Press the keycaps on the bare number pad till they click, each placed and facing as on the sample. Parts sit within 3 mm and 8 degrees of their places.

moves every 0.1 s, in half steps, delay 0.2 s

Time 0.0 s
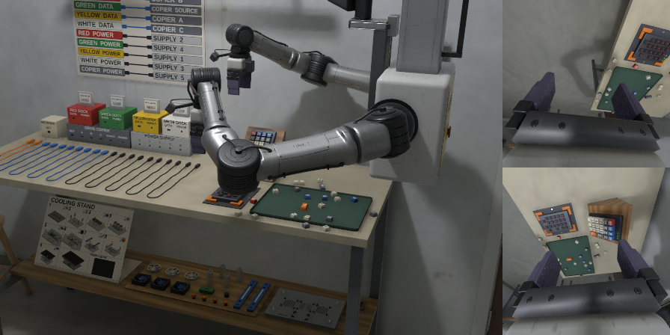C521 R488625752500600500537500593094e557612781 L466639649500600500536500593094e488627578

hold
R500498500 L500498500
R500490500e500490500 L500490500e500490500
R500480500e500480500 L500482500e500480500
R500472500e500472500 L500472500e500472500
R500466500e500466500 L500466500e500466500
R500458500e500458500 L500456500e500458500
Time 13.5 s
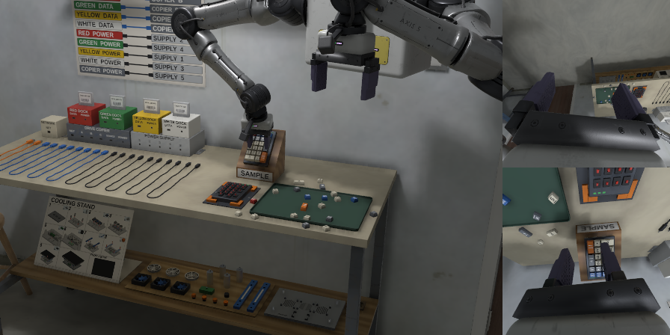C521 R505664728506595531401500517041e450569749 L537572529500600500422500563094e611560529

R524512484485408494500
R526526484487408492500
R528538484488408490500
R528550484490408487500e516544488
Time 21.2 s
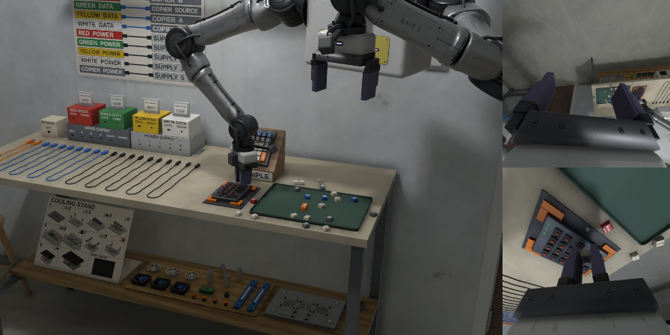C521 R490689708500600500553500415018e446580736 L537572529500600500422500563094e611560529

R469508509500446500500e501490508
R481508507500466500500
R490508503500482500500
R496504501500492500500
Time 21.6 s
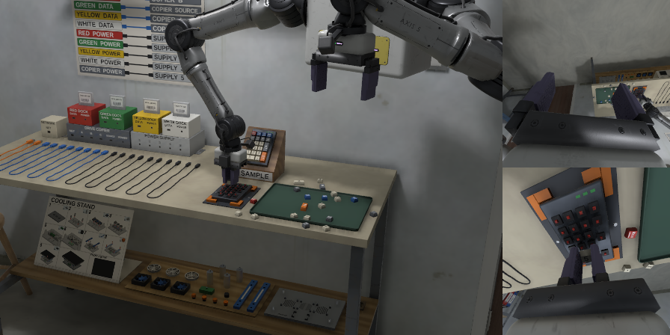C521 R481691711500600500589500455018e446576739 L537572529500600500422500563094e611560529

hold
hold
hold
hold
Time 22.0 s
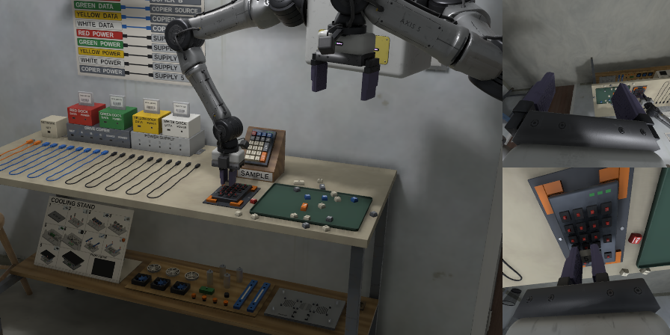C521 R480692712500600500593500463018e446576738 L537572529500600500422500563094e611560529

R500504500
R500510500
R500516500
R500520500
R500516500
R500508500500498500515
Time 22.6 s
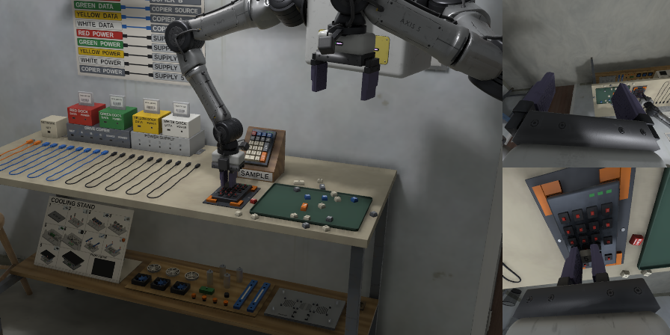C521 R480694712500600500593500463018e446577737 L537572529500600500422500563094e611560529

R500502500500498500505
hold
R500500500
hold
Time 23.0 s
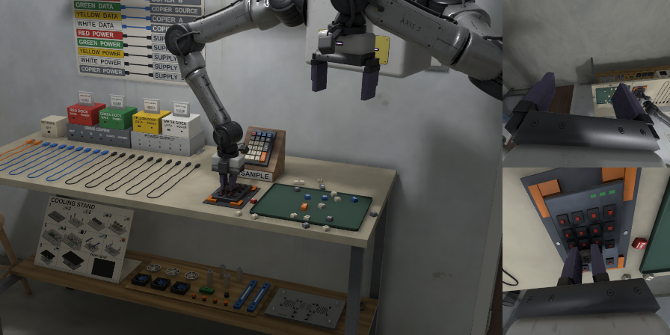C521 R480696712500600500593500464022e446579736 L537572529500600500422500563094e611560529

hold
hold
hold
hold
